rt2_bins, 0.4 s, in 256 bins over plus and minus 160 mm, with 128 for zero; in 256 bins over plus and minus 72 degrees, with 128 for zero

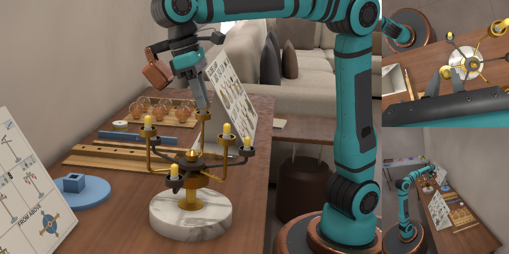R 376 519 256, -32 -8 -95, -22 97 0, 26. Base. Camera -48 1437 537, 42 -85 -32, -89 -45 2

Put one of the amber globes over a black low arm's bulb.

0 150 113 159 128 126 128 173 128 128 128
